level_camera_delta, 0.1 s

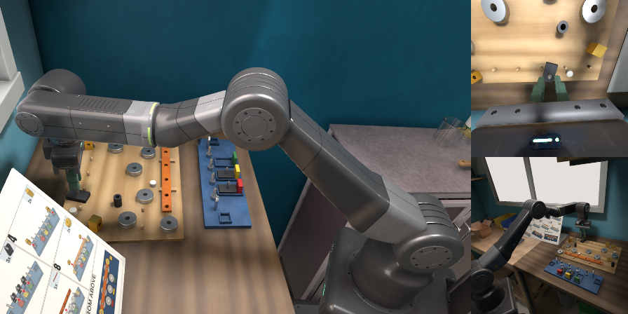R -266 590 544, 0 100 0, 22 0 -97, 19. Base. Camera 1509, 11 64 76, 99 -17 0

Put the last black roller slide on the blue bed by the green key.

R500519500500500500500 B500500500
